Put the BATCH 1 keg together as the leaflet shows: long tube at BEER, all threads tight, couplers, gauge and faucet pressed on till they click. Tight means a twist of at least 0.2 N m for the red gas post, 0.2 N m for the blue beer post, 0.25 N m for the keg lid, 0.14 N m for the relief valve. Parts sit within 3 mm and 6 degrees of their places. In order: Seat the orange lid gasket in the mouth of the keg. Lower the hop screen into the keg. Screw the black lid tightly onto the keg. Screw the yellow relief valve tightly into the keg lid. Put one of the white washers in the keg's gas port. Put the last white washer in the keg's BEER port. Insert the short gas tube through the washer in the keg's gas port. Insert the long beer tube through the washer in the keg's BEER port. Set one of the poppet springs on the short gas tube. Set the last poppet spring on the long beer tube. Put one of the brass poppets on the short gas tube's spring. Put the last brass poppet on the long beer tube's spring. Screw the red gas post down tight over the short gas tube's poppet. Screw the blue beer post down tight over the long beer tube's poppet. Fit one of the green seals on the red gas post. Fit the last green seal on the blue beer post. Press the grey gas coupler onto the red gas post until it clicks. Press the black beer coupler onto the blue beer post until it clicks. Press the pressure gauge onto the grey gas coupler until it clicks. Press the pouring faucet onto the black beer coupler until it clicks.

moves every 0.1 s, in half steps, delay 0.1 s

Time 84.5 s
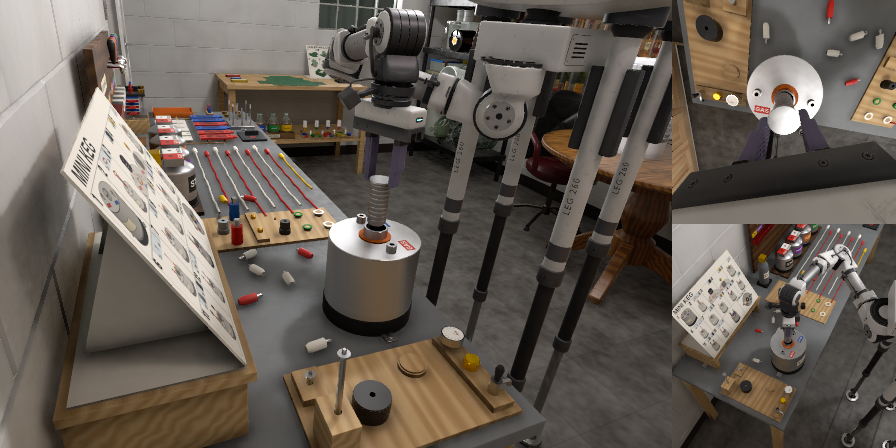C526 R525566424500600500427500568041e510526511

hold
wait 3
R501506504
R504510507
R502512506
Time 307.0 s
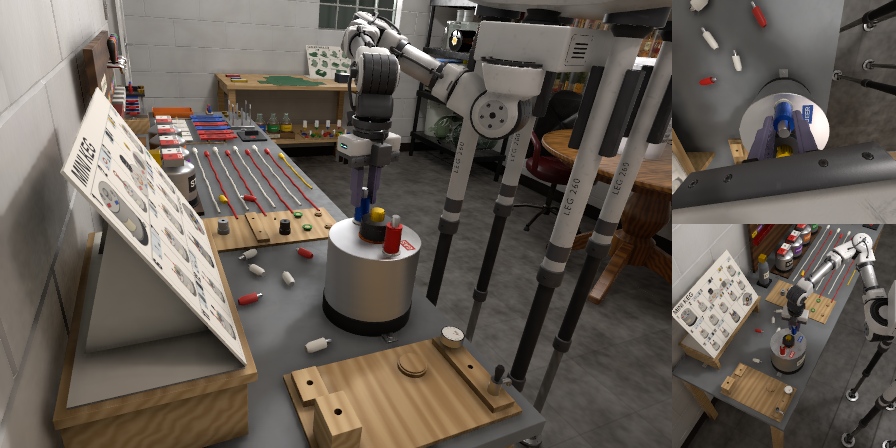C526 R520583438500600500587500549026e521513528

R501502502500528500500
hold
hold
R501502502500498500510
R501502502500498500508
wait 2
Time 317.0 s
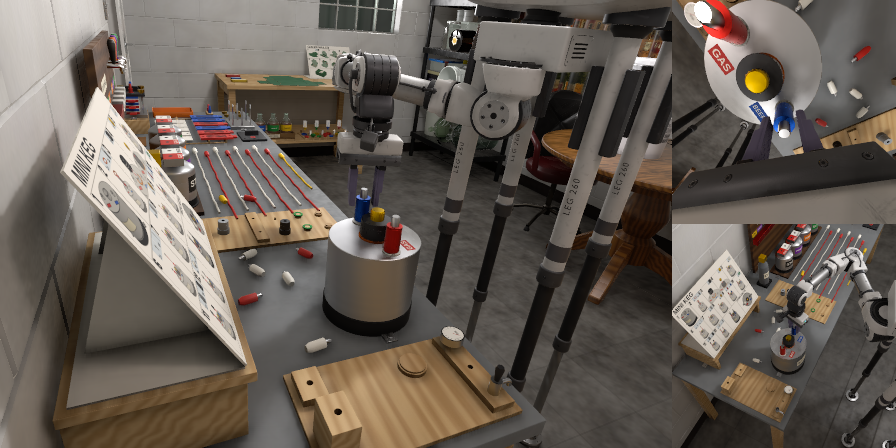C526 R520583438500600500402500478034e515535528

R500500500500384500500
R500500500501384502500e497510497
R500500500501384502500e501484502
R500500500501384502500e501482502
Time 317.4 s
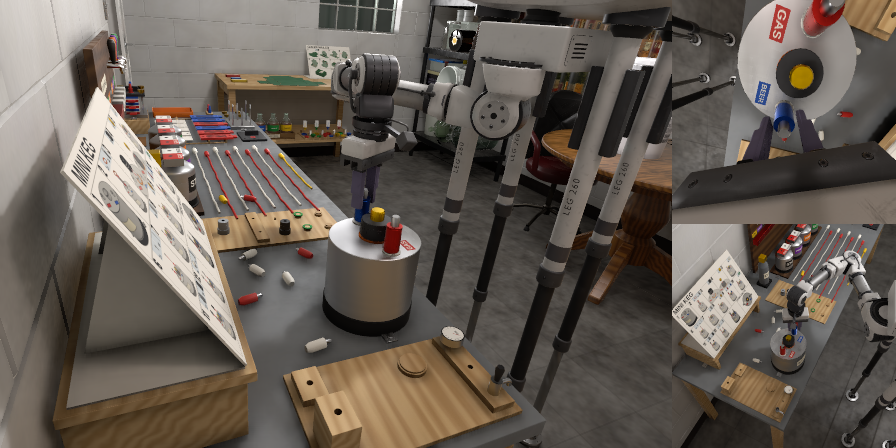C526 R520583438500600500449500414034e515540527

R500500500500386500500
R500500500500384500500e497520497
R500500500500384500500e503488503
R500500500500384500500e504480507
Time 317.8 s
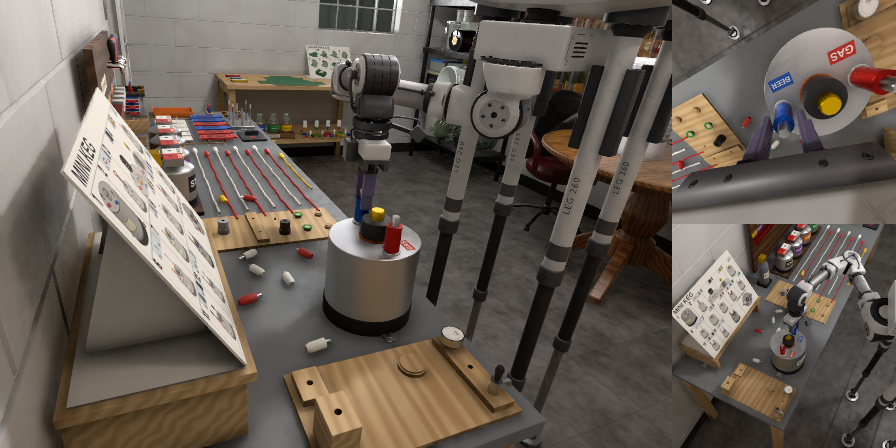C526 R520583438500600500538500407034e515539527

R500500500500392500500
R500500500500430500500
R500500500500472500500
R500500500
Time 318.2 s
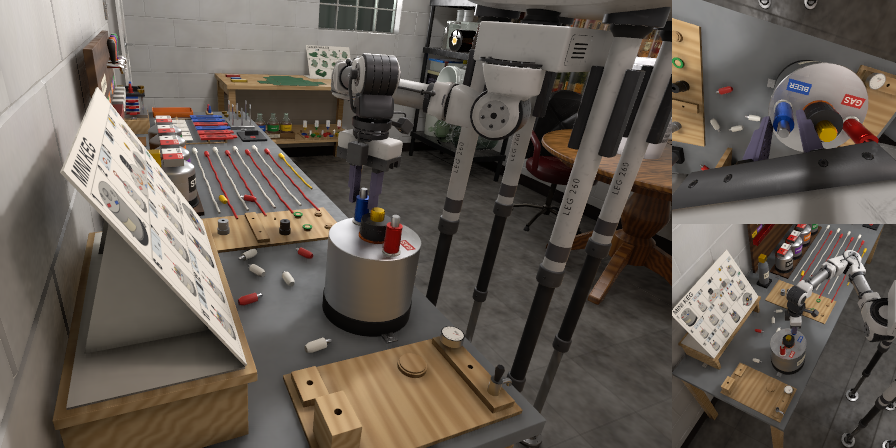C526 R520583438500600500579500438034e515539527

R500500500500500500482
hold
hold
hold
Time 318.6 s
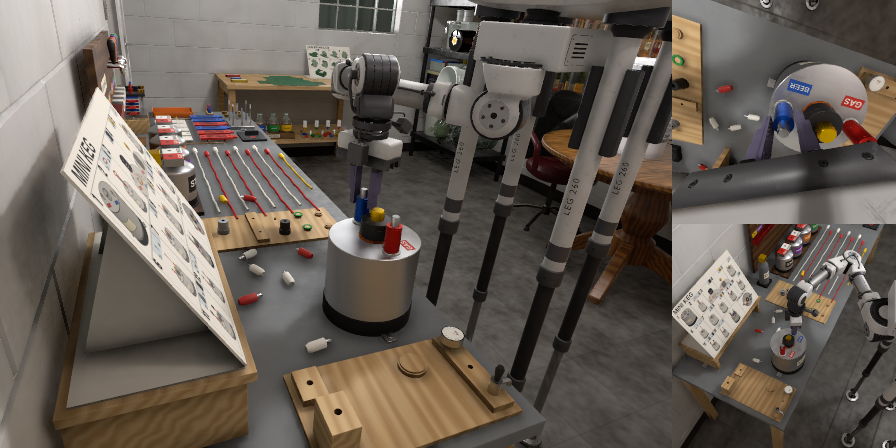C526 R520583438500600500579500438026e515540527

hold
hold
R500500500500508500500e501492502
R500500500500546500500e503484503
R500500500500588500500
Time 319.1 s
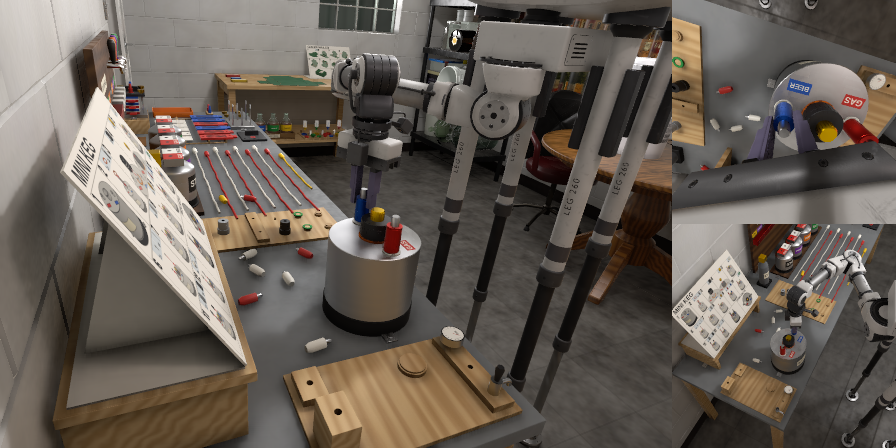C526 R520583438500600500576500435026e515539527

R500500500500610500500e504476505
R500500500500614500500
R500500500500616500500e505472506
R502500499500616500500e505468503
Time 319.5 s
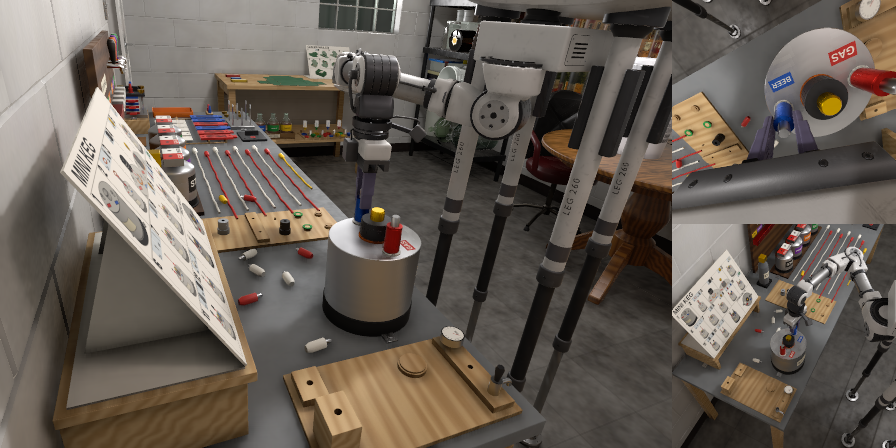C526 R520583438500600500499500400026e516533528

R502500499500616500500
R502500499499616498500e508466503
R500500500499618498500
R500502500500616500500
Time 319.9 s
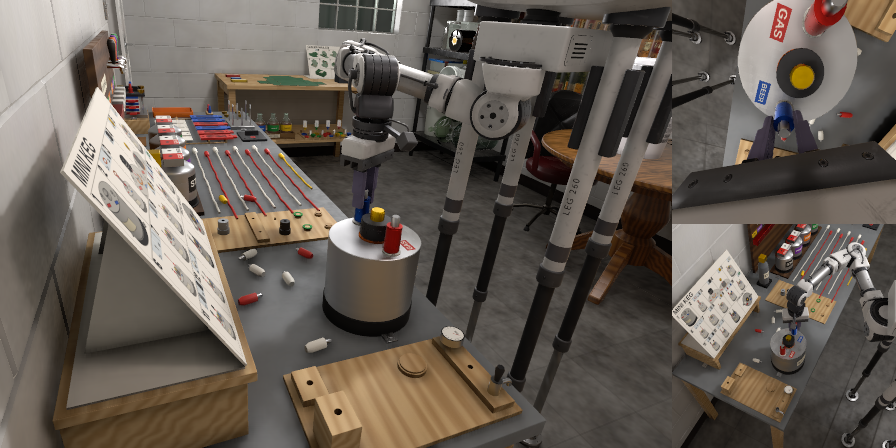C526 R520583438500600500434500425026e517528529

R500502500500616500500e508468501
R502502499500616500500
R503502500500616500500e510462499
R503502500500616500500
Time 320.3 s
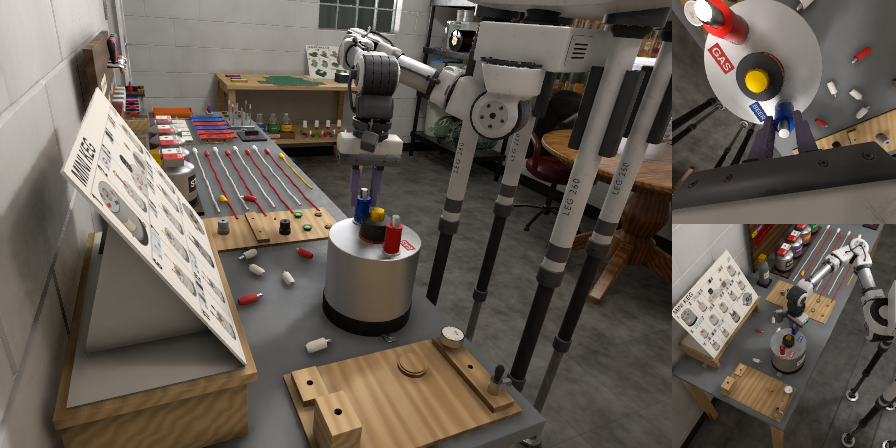C526 R520583438500600500400500498026e518522529

R501502502500616500500e511464498
R501502502500616500500e507482499
R501502502500616500500e502498499
R503502500500616500500
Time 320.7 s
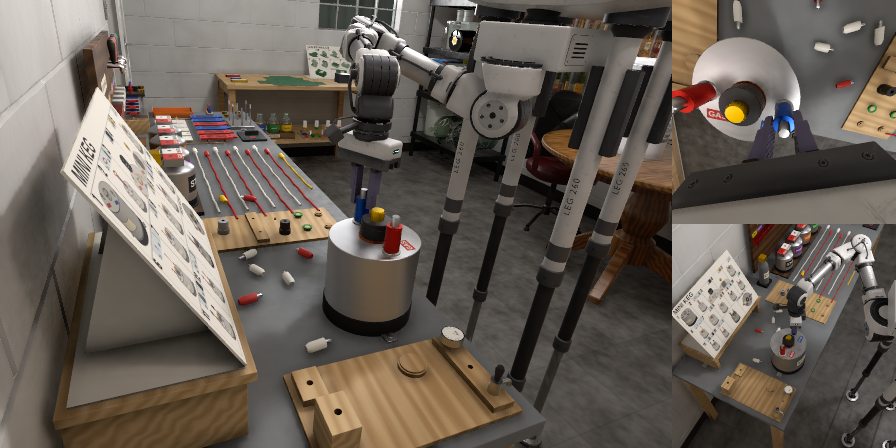C526 R520583438500600500438500578026e520515528

R502502499500616500500e496510501
R503502500499616498500
R501502502499616498500
R501502502500616500500e500502503
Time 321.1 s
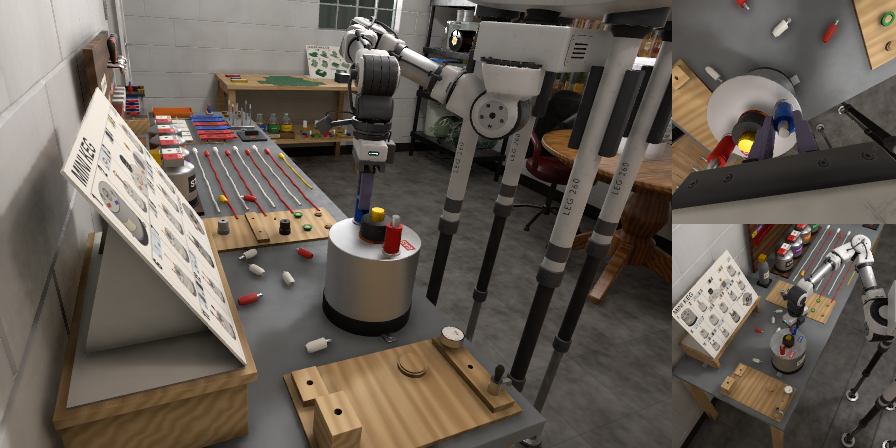C526 R520583438500600500504500600026e520516528

R501502502500618500500
R503502500499618498500
R503502500499616498500
R501502502500608500500e503494500
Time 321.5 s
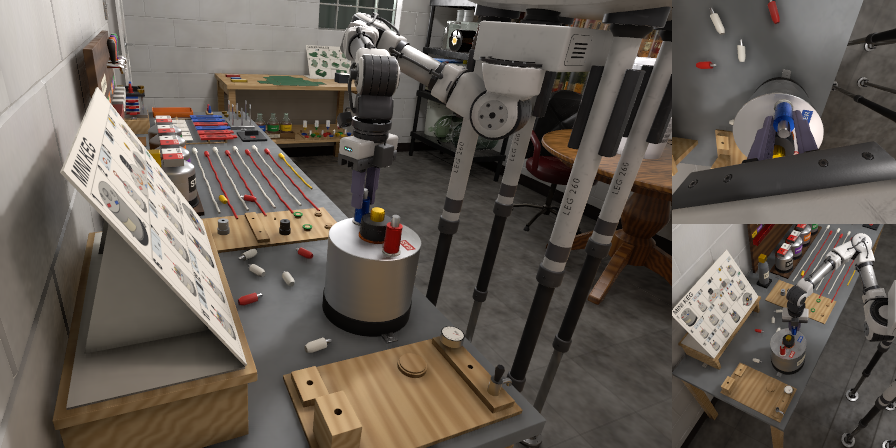C526 R520583438500600500576500565026e521513528

R501502502500570500500
R501502502500528500500
Re498508501
R501502502500500500500
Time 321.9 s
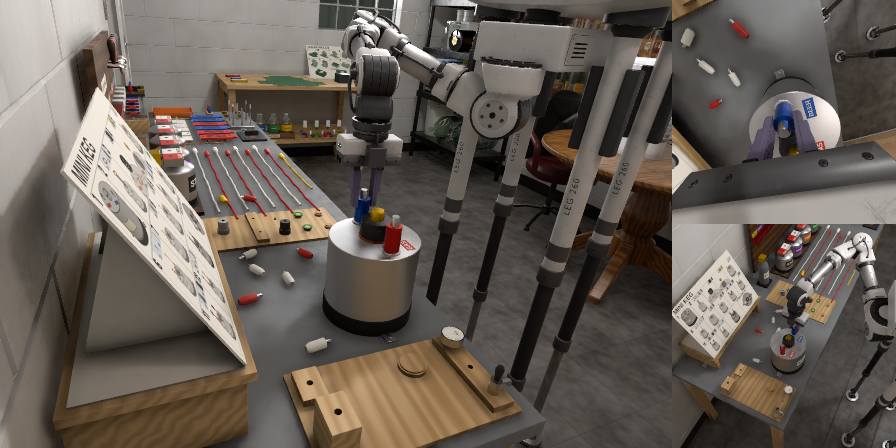C526 R520583438500600500596500528026e521513528

hold
R501502502500500500510
R501502502500500500508
hold
hold
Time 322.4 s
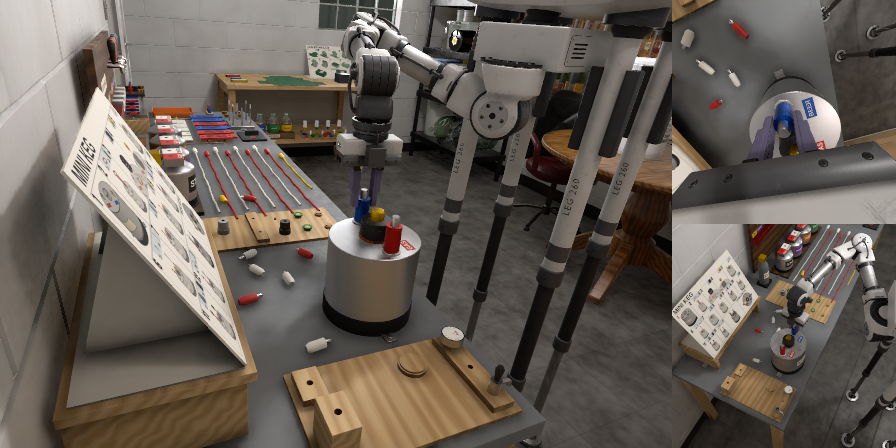C526 R520583438500600500596500528026e521513528

hold
R500500500
R500500500500492500500
R500500500500456500500
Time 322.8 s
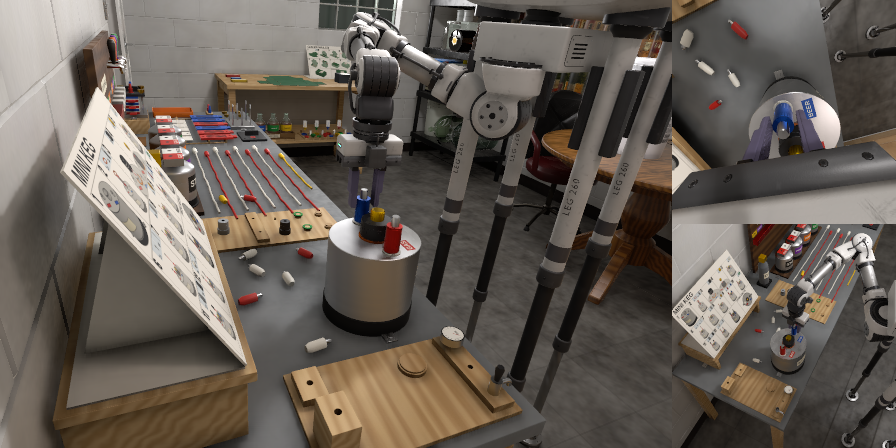C526 R520584438500600500596500528034e521513528

R500500500500416500500
R499500498500394500500e489534502
R499500498500390500500
R500500500500388500500
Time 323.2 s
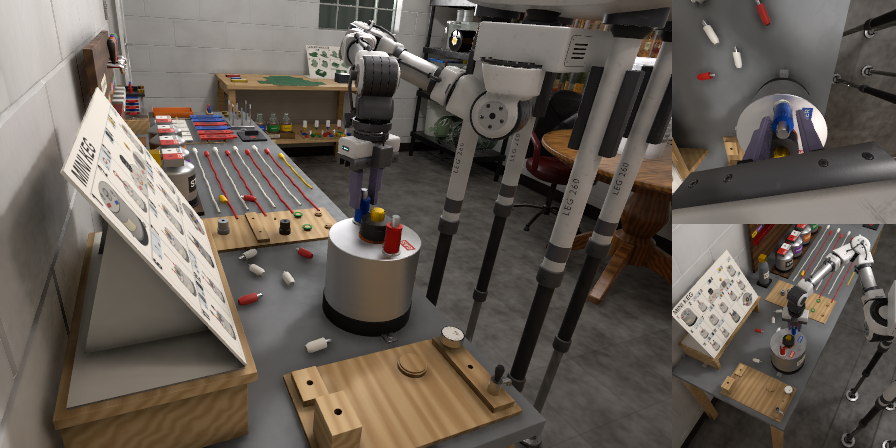C526 R520584438500600500572500569034e519519529

R500500500500388500500e491530502
R500500500500390500500
R500498500500390500500
R500500500500388500500e493530498
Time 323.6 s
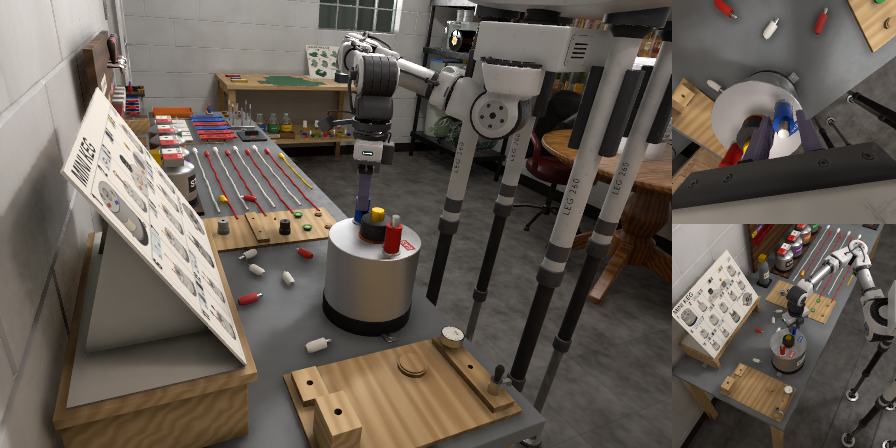C526 R520584438500600500502500600034e517525529

R499500498500388503500
R500500500498390501500
R500500500500390500500e495526497
R500500500501390502500
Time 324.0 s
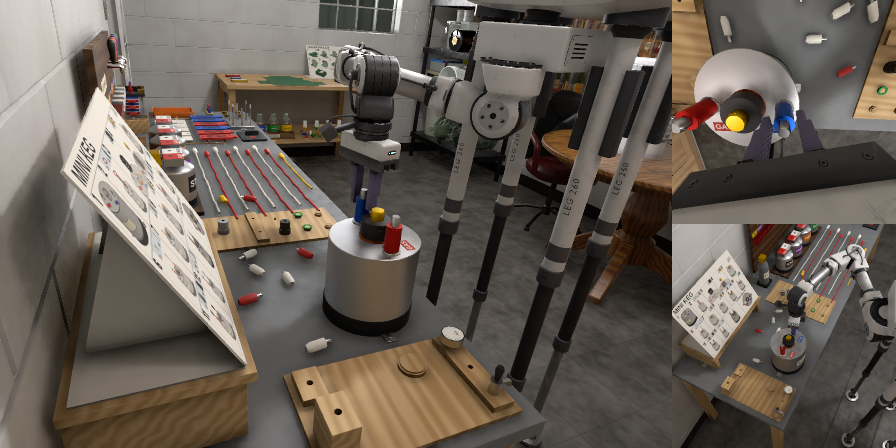C526 R520584438500600500424501565034e516533529

R499500498501388502500
R500500500500388500500e496524495
R500500500500390500500
R500500500501390502500e496518495
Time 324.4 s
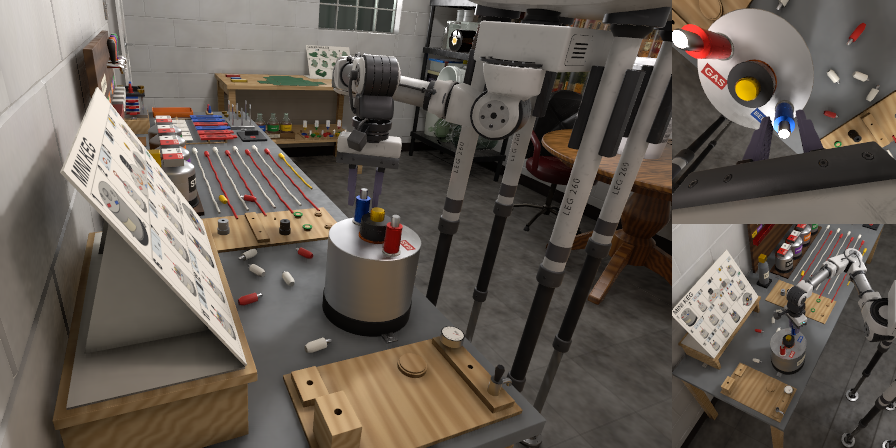C526 R520584438500600500400500502034e515537528

R500500500501390502500e497510497
R500500500500390500500e503482500
R500500500500388500500e503486503
R500500500500388500500
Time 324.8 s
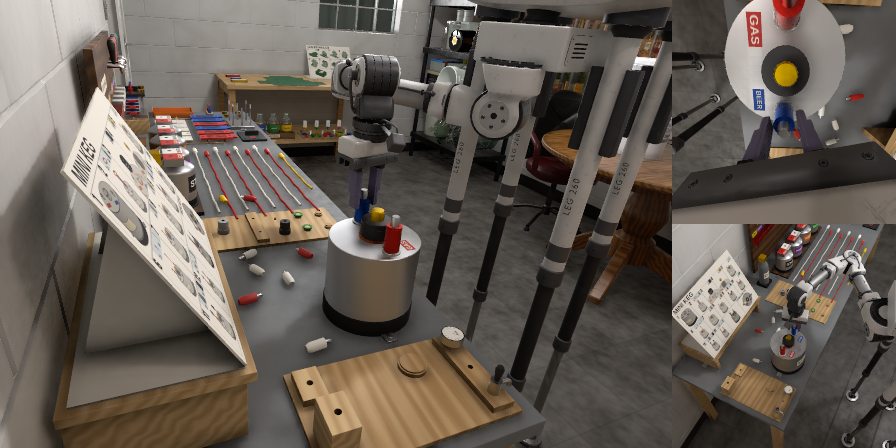C526 R520584438500600500434500425034e515537528

R500500500500390500500e497520497
R500500500500390500500e501496504
R500500500498390501500e504480502
R500500500498388501500
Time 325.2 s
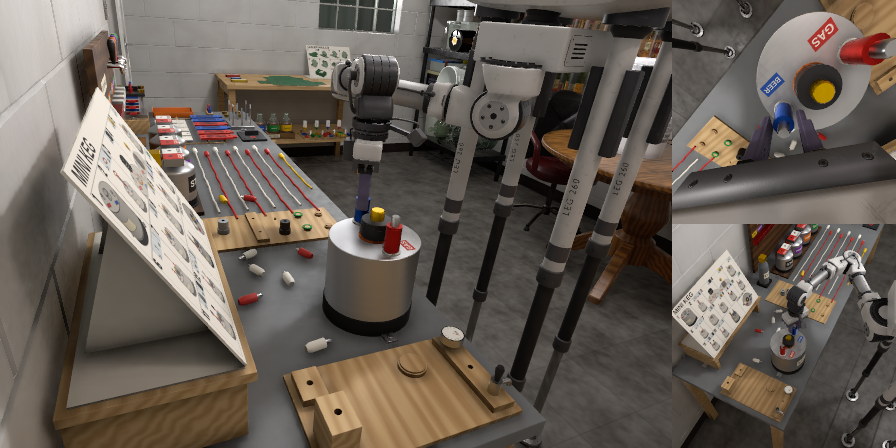C526 R520584438500600500497500400034e515539528

R500500500501388502500e497512500
R500500500501390502500
R500500500500390500500e497520497
R500500500500388500500
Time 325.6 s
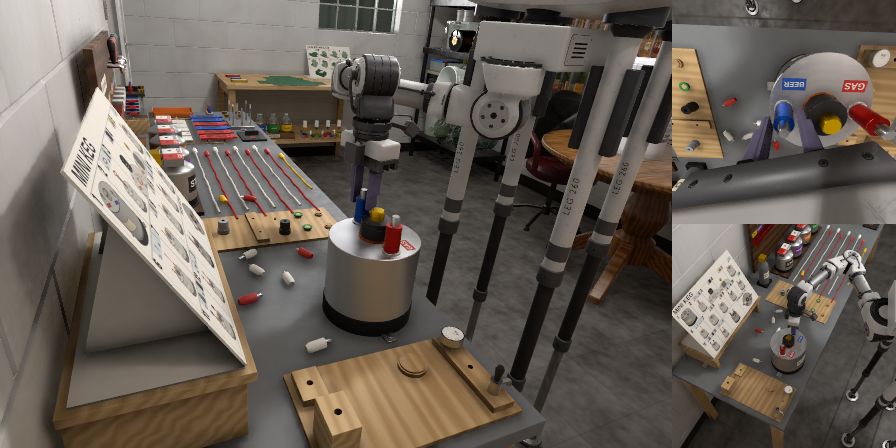C526 R520584438500600500575500434034e514541527

R500500500500396500500e497516497
R500500500500432500500
hold
hold
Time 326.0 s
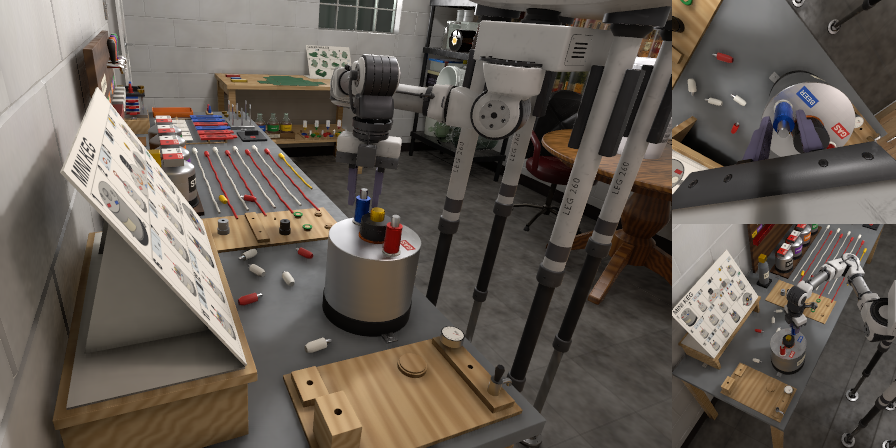C526 R520584438500600500599500486034e514544527

R500500500500500500482
hold
hold
hold
hold
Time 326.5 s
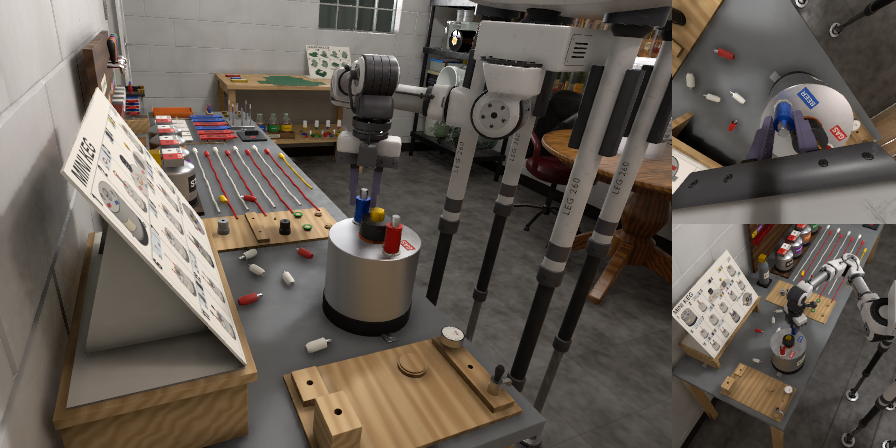C526 R520584438500600500599500488026e514544527

hold
R500500500500508500500e502486499
R500502500500546500500e507452508
R500502500500588500500e509440511
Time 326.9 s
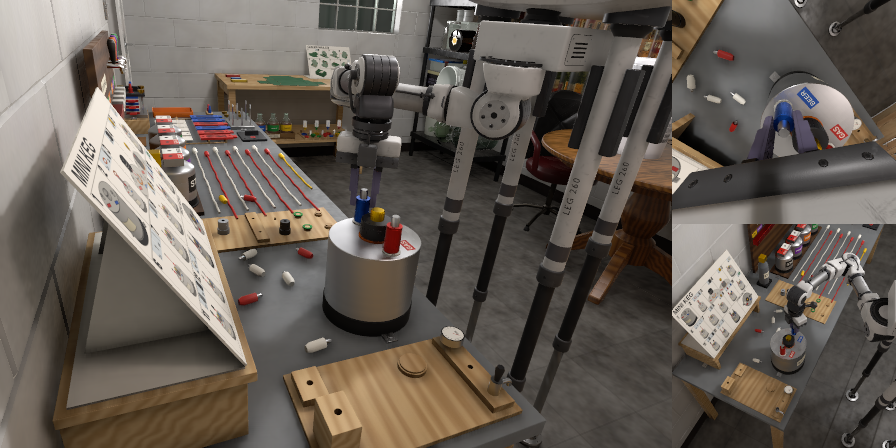C526 R520584438500600500597500476026e515540527

R500502500500612500500
R500502500500616500500e505472506
R500502500500616500500
R500502500500616500500e505472503
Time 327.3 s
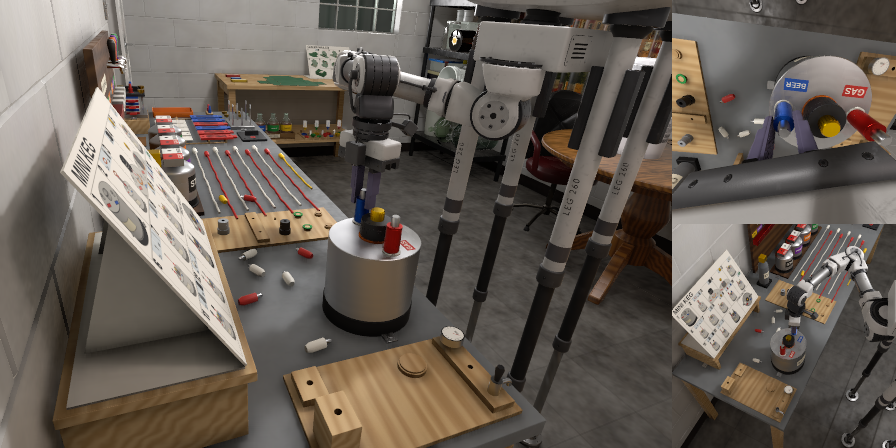C526 R520584438500600500559500419026e516534528

R502502499499616498500
R502502499499616498500e507470502
R502502499499616498500
R502502499499616498500
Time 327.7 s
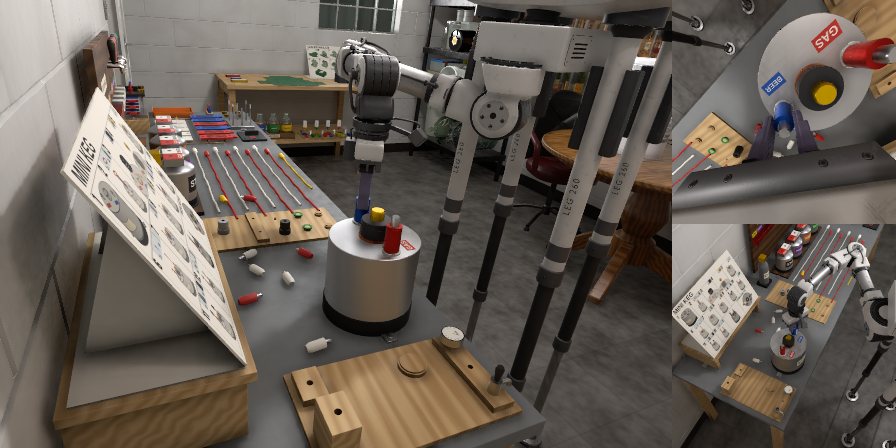C526 R520584438499600500472500404026e517526529

R500502500499616498500
R502502499499616498500
R502502499499616498500
R503502500499616498500e508474501
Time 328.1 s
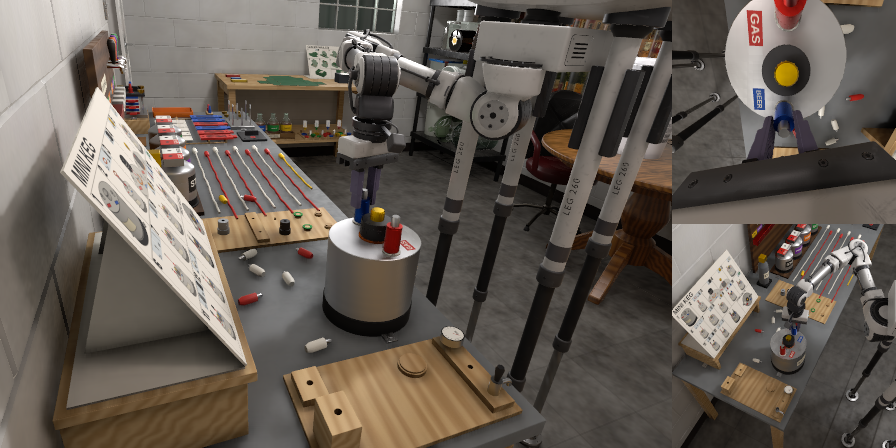C526 R520584438500600500416500446026e518523529

R503502500499616498500
R501502502500616500500e511462498
R501502502500616500500
R503502500500616500500e507480499
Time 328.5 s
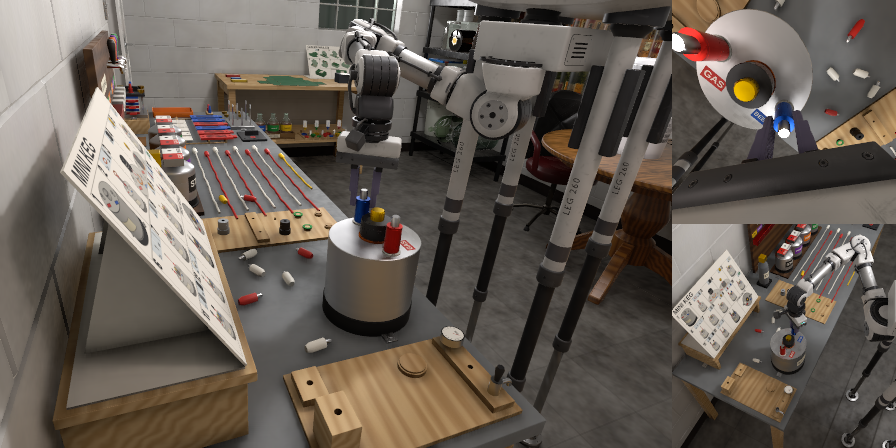C526 R520584438500600500403500525026e520517528

R503502500500616500500e497512503
R503502500500616500500
R501502502499616498500e502500499
R501502502499616498500e500508503
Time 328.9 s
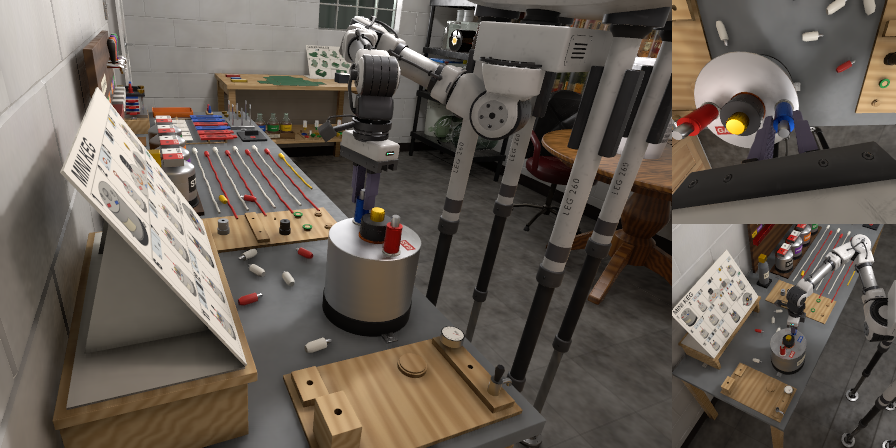C526 R520584438500600500452500588026e520515528

R501502502499616498500
R503502500500618500500e498504501
R500502500500620500500e497506500
R500502500500612500500
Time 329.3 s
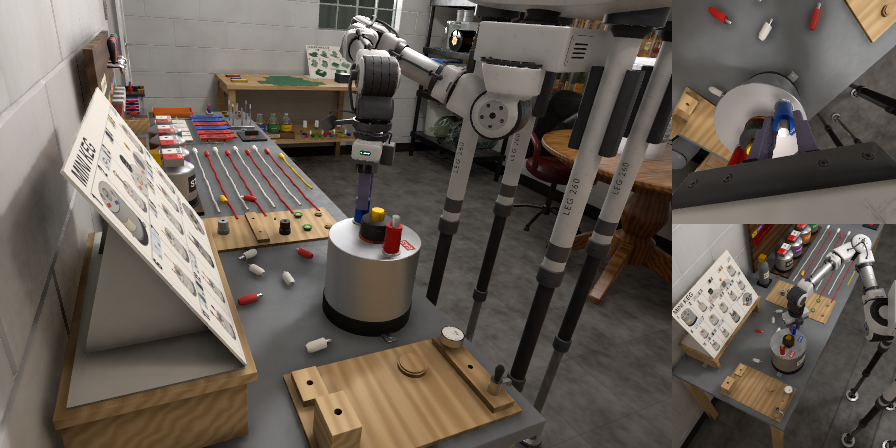C526 R520584438500600500530500595026e520515528

R498502501500574500500
R500502503500532500500
hold
hold
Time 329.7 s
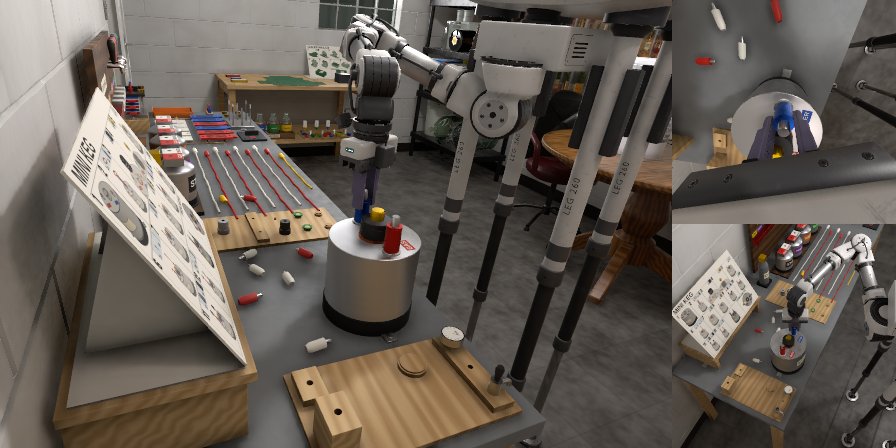C526 R520584438500600500567500574026e520514528

R500502503500502500510
hold
hold
hold
hold
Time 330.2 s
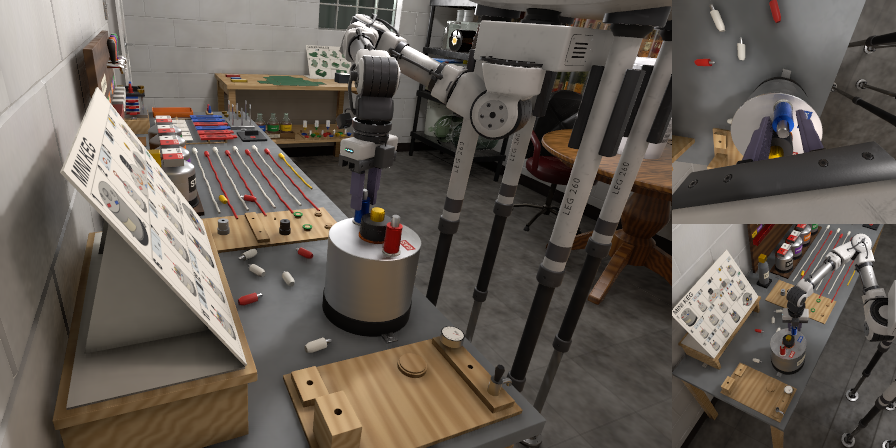C526 R520584438500600500567500574036e520514528

hold
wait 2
R500484500
R500466500
R500450500e504498505
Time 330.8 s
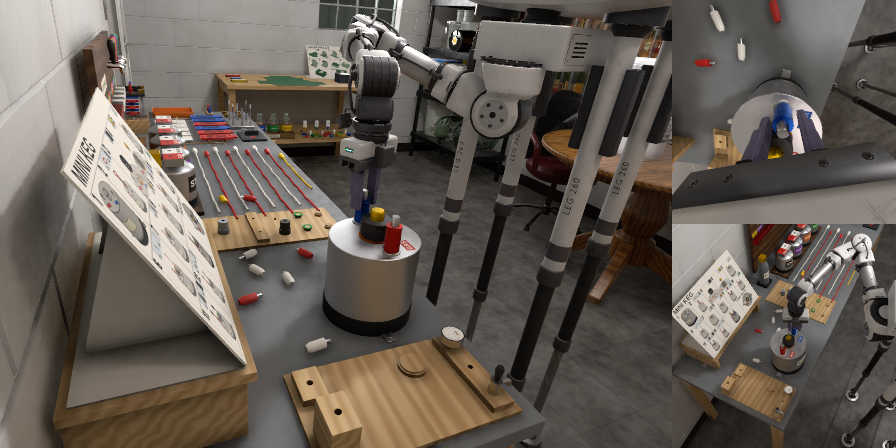C526 R520583438500600500568500574036e521514528

R498448504e500514506
R490462522500496500500e507520523
R481484543500492500506
R473514566500490500500
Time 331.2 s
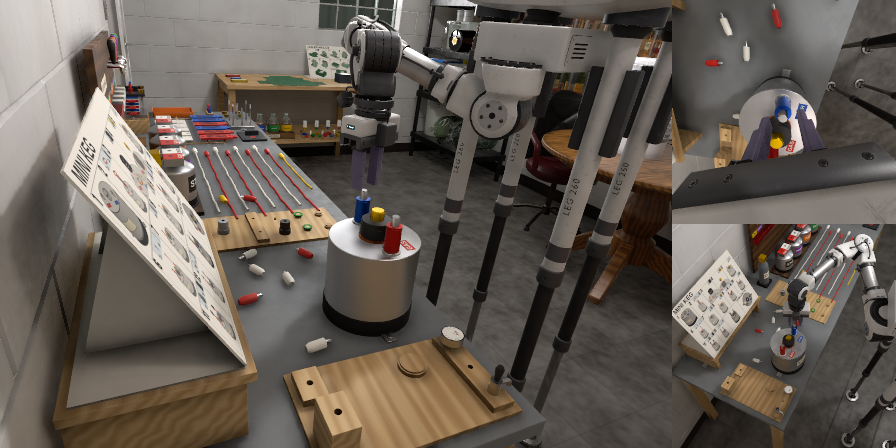C526 R519574440500600500567500574036e522515531

R466538580500488500500
R462554588500490500500
R464560587500490500500e552544569
R464564584501492502500
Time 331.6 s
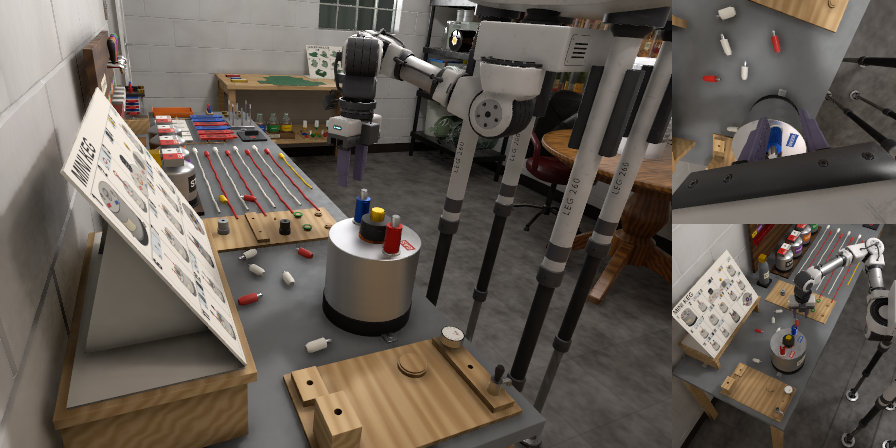C526 R512581458500600499561500579042e532526548

R466568583501492502500
R466570580500492500500
R466570580500492500500e552540545
R466570580501494502500e550536539
